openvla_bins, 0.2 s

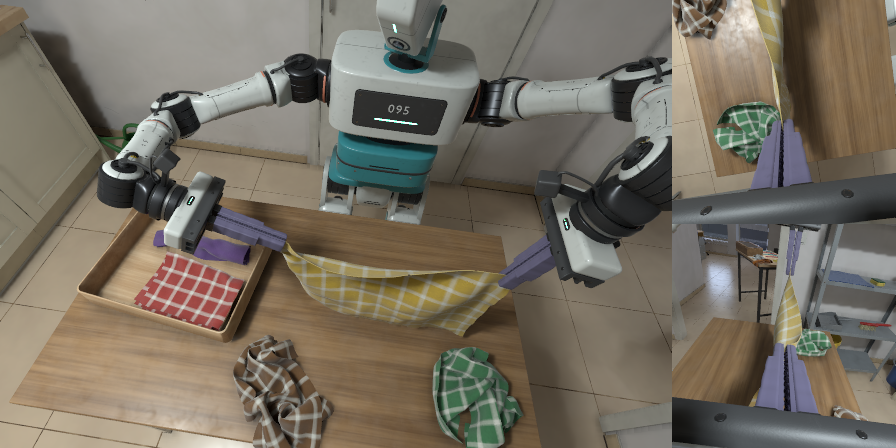R -100 29 588, 91 36 21, -17 79 -59, 3. L 285 91 562, -23 55 80, 16 -79 59, 2. Base. Camera 800, 6 -59 -80

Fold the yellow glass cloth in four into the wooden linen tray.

126 129 130 126 142 118 2 128 131 130 128 128 128 0 128 128 128
